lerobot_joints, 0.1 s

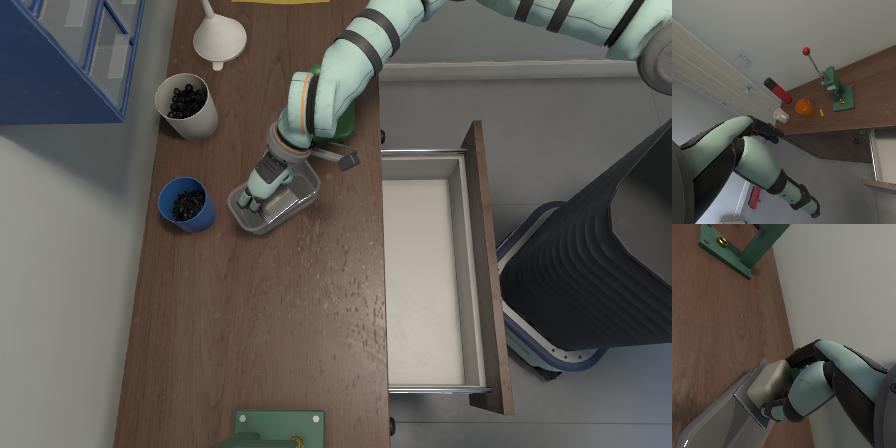R joints 32 87 -24 87 86 -60 29, 537 -552 921, 0 -18 -98, 100 -5 1, 45, tips 12 9 105, 16 67 105, 2 67 105. L joints 139 43 -85 94 -116 103 -131, 466 -27 1212, 0 0 -100, -100 0 0, 81, tips 13 10 103, 18 -89 104, 3 -90 105. Torso joints 213. Camera 637 -266 1590, -20 -25 -95, -71 70 -4
{"right_j1.pos": 31.6, "right_j2.pos": 87.3, "right_j3.pos": -24.2, "right_j4.pos": 86.6, "right_j5.pos": 86.4, "right_j6.pos": -60.4, "right_j7.pos": 29.2, "right_grip.pos": 56, "right_thumb_x.pos": 11.6, "right_thumb_y.pos": 9.2, "right_thumb_z.pos": 104.5, "right_index_x.pos": 16.2, "right_index_y.pos": 66.9, "right_index_z.pos": 105.0, "right_middle_x.pos": 2.3, "right_middle_y.pos": 67.1, "right_middle_z.pos": 105.3, "left_j1.pos": 139.4, "left_j2.pos": 42.9, "left_j3.pos": -84.6, "left_j4.pos": 93.8, "left_j5.pos": -115.6, "left_j6.pos": 102.7, "left_j7.pos": -131.1, "left_grip.pos": 100, "left_thumb_x.pos": 12.7, "left_thumb_y.pos": 10.3, "left_thumb_z.pos": 103.3, "left_index_x.pos": 17.8, "left_index_y.pos": -89.0, "left_index_z.pos": 104.3, "left_middle_x.pos": 3.4, "left_middle_y.pos": -89.5, "left_middle_z.pos": 105.2, "t1.pos": 213.2}

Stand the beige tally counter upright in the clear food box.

{"right_j1.pos": 29.9, "right_j2.pos": 89.5, "right_j3.pos": -24.3, "right_j4.pos": 87.0, "right_j5.pos": 85.1, "right_j6.pos": -60.9, "right_j7.pos": 35.6, "right_grip.pos": 38, "right_thumb_x.pos": 15.2, "right_thumb_y.pos": 54.3, "right_thumb_z.pos": 88.5, "right_index_x.pos": 16.8, "right_index_y.pos": 36.0, "right_index_z.pos": 95.0, "right_middle_x.pos": 3.4, "right_middle_y.pos": 48.4, "right_middle_z.pos": 99.4, "left_j1.pos": 139.4, "left_j2.pos": 42.9, "left_j3.pos": -84.6, "left_j4.pos": 93.8, "left_j5.pos": -115.6, "left_j6.pos": 102.7, "left_j7.pos": -131.1, "left_grip.pos": 100, "left_thumb_x.pos": 12.7, "left_thumb_y.pos": 10.3, "left_thumb_z.pos": 103.3, "left_index_x.pos": 17.8, "left_index_y.pos": -89.0, "left_index_z.pos": 104.3, "left_middle_x.pos": 3.4, "left_middle_y.pos": -89.5, "left_middle_z.pos": 105.2, "t1.pos": 213.2}
